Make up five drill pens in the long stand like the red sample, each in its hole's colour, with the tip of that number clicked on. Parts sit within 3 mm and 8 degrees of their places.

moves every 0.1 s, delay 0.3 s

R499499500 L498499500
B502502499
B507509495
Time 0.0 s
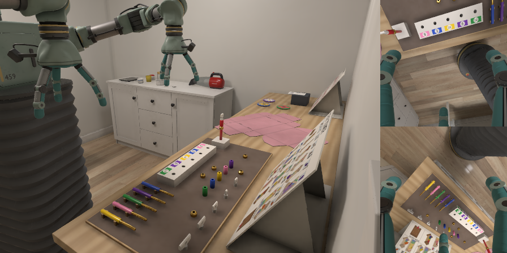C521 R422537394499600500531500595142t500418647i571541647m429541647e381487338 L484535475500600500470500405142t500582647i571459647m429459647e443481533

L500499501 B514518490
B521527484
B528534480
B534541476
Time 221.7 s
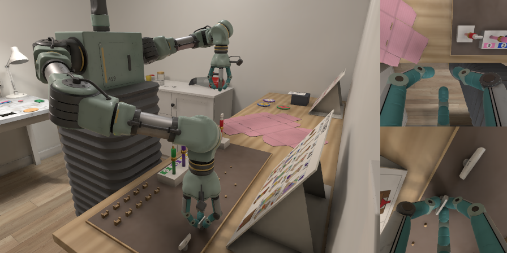C521 R504609373500600500416500555007t500487647i508505647m491506647e436531374 L532553523500600500495500400035t500526647i522487646m478487646e520500593

R492455517499500499500
R488451529t500521488m521486483e487476490
R484452538499500498500
R481457547
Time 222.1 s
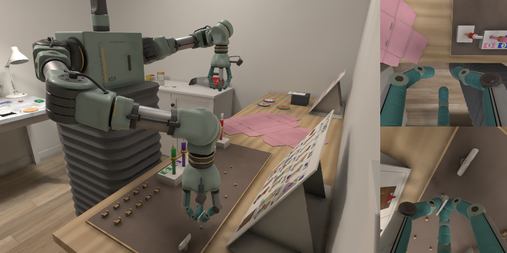C521 R504601374500600500416500555001t500489646i506505645m496505645e434525371 L532553523500600500495500400035t500526647i522487646m478487646e520500593

R479461551500500499500
R478466554500500499500
R477470555500500499500
R477473557499500499500
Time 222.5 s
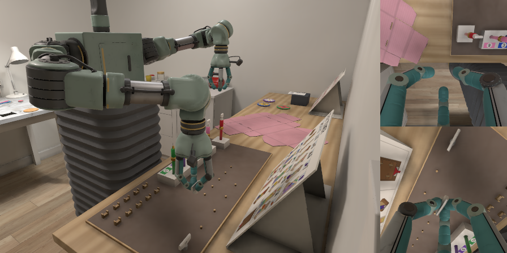C521 R499585387502600498416503554001t500489646i506505645m495505645e430518368 L532553523500600500495500400035t500526647i522487646m478487646e520500593

R477476558499500499500
R477480557500500499500
R478485553500500499500t500520488m521485482
R481493543500500499500
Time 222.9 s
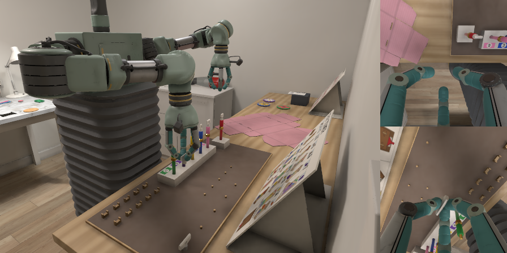C521 R491575406504600497416505554001t500489646i506505645m495505645e431513369 L532553523500600500495500400035t500526647i522487646m478487646e520500593

R486499532
R491502519
hold
hold
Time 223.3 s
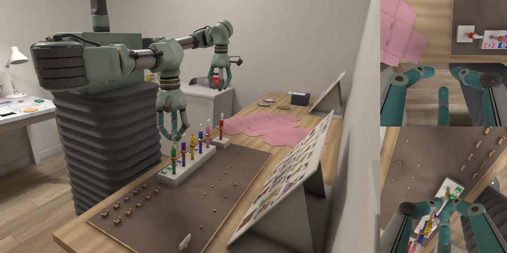C521 R484571423505600496416507554001t500489646i506505645m495505645e437512372 L532553523500600500495500400035t500526647i522487646m478487646e520500593

hold
R500505499501501500500
R501511499501503501500
R500513499
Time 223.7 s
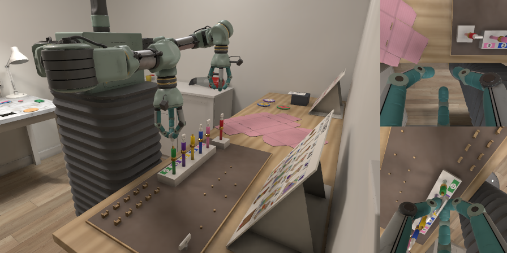C521 R483571427505600496416506554001t500489646i506505645m495505645e438513373 L532553523500600500495500400035t500526647i522487646m478487646e520500592

R500510500
R499507500
R499506500
R498507500
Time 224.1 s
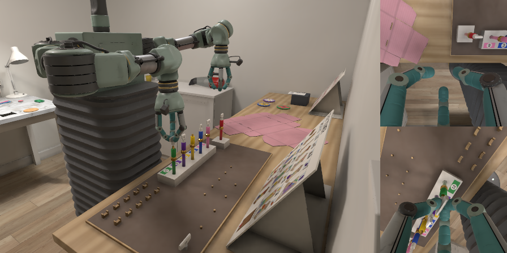C521 R484575427504600497418505557001t500489646i506505645m495505645e438516373 L532553523500600500495500400035t500526647i522487646m478487646e520500593

R498510500m521484481
R498514499
R498517499
R498516499m521486483
